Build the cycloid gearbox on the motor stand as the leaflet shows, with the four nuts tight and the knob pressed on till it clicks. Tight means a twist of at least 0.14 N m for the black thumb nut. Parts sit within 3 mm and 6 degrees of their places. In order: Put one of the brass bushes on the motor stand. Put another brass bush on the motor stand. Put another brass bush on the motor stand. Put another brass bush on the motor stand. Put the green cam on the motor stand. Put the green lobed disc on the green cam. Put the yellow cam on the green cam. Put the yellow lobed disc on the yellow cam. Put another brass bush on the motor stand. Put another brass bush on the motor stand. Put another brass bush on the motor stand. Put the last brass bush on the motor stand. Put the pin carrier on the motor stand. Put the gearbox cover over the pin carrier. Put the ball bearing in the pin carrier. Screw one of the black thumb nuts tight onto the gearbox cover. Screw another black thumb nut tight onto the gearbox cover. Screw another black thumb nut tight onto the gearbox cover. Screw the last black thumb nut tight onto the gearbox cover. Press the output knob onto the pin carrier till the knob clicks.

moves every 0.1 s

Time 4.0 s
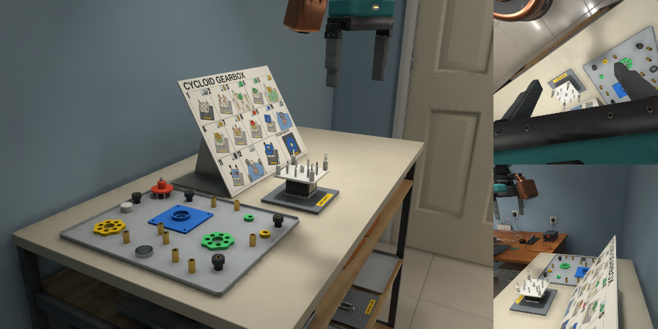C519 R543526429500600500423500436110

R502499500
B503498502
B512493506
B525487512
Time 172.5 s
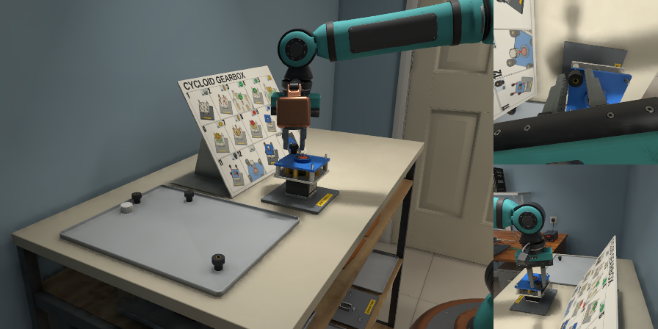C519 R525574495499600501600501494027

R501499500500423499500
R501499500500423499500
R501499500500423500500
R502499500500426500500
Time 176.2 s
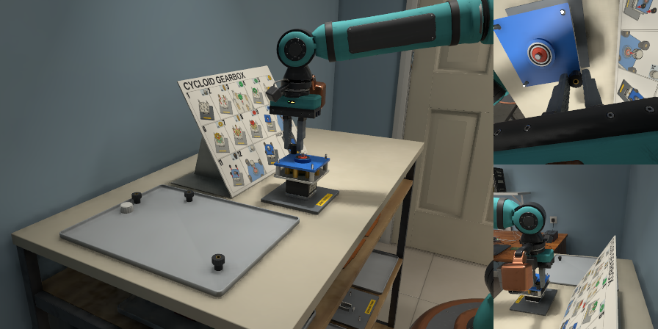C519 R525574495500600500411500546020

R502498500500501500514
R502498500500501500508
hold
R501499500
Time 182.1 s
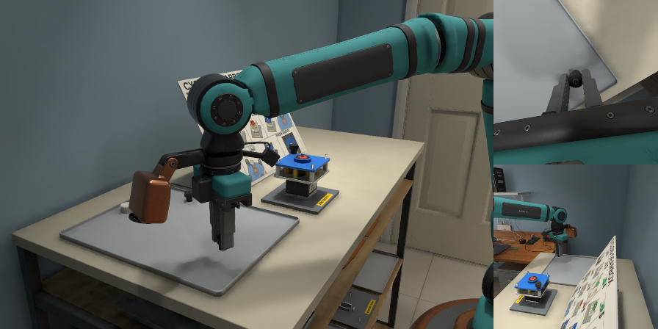C519 R489588409500600500556500417020

R535466547500482500500
R539471553500481500500
R540474555500480500500
R541475556500480500500
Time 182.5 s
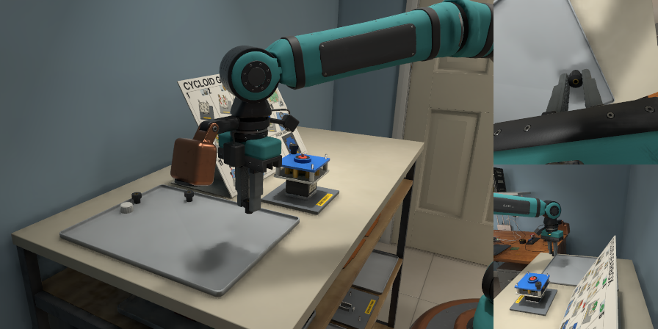C519 R500579425500600500572500430020

R541475556501480500500
R541476556501481500500
R541476556501481500500
R541476556500481500500
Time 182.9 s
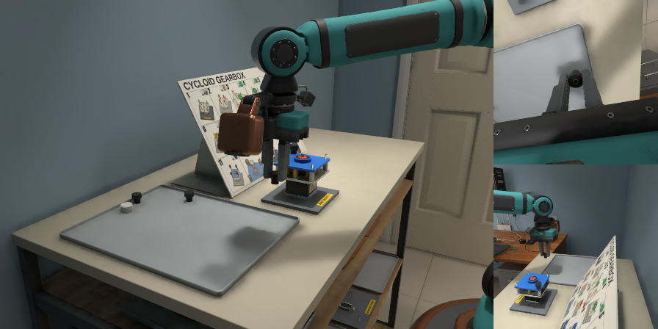C519 R513572443500600500585500447020

R541477557500480500500
R542479557501480500500
R542481558501480500500
R543485558501481499500
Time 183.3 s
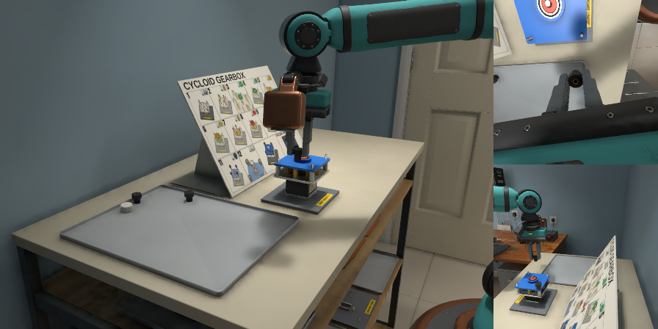C519 R525566460499600500594501467020

R543489558501481499500
R543495558501481499500
R541500556501481500500
R534508547501484500500
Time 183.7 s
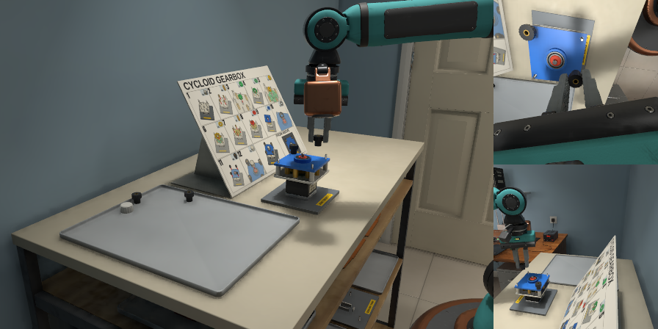C519 R538564478500600500599500487020

R526515535501487500500
R516517522
R509514511
R504508505500498500500
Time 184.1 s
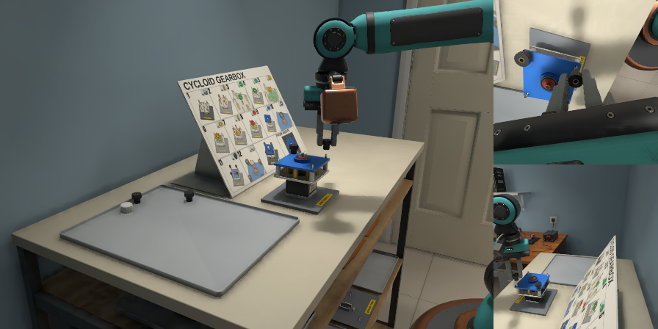C519 R543569485500600500600500496020

R502503502500499500500
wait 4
R501499499
R501500499
hold
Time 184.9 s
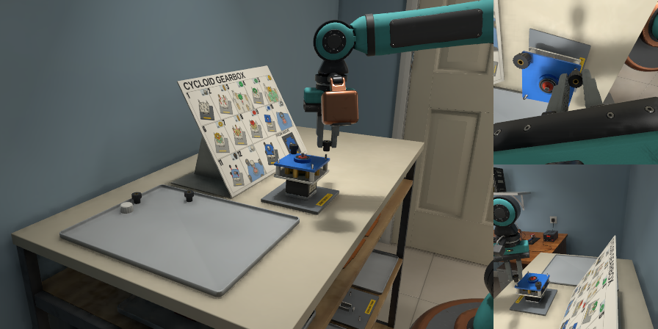C519 R543570485500600500600500496020

hold
hold
R501504500
R501508500
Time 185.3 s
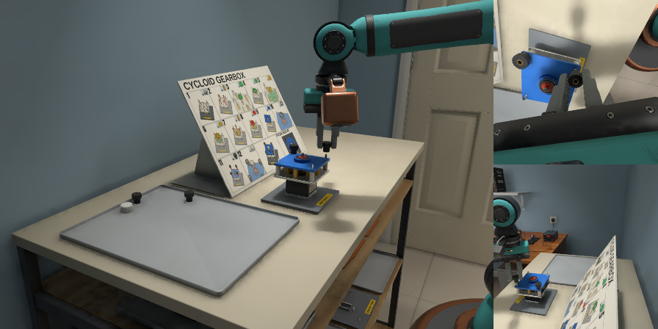C519 R543571485500600500600500496020

R501511500
R501510499
R501507499
R501503499500504500500
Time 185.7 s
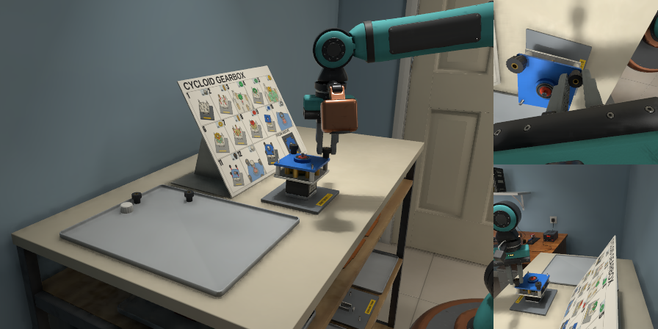C519 R543574485500600500600500496020

R501501500500523500500
R501500500500546500500
R501500500500564500500
R501500500500573500500
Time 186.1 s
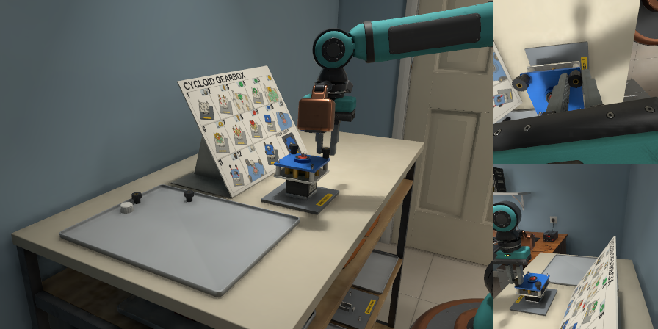C519 R543574485500600500587500452020

R501500500500576500500
R501500500500577500500
R502500500500577500500
R502500500500577500500
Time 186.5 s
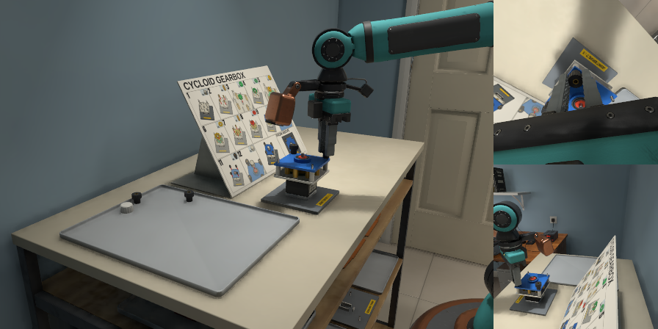C519 R543574485500600500524500403020

R502500500500578500500
R502500500500578500500
R502500500500578500500
R501500500500578500500
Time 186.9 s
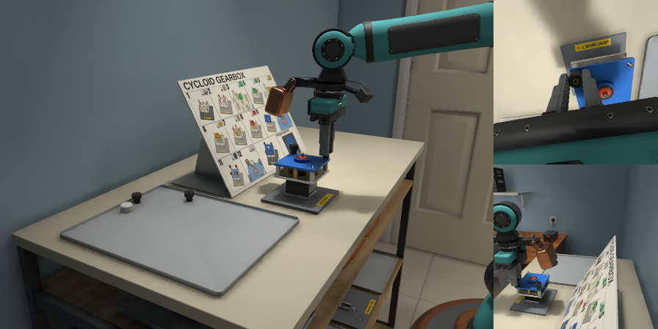C519 R543574485500600500444500417020

R501500499500578500500
R501500499500578499500
R501500499500578499500
R501500499500578499500
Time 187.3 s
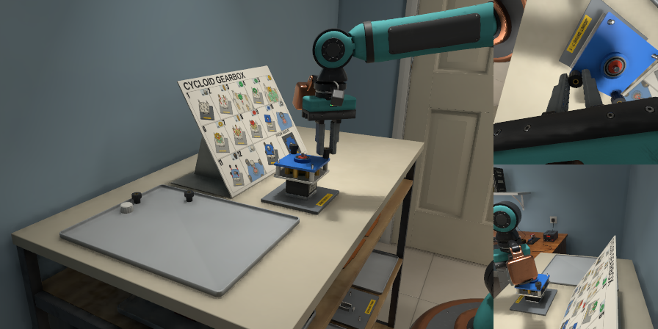C519 R543574485500600500401500486020

R501500499500578500500
R501500500500578500500
R501500500500578500500
R501500499499577500500
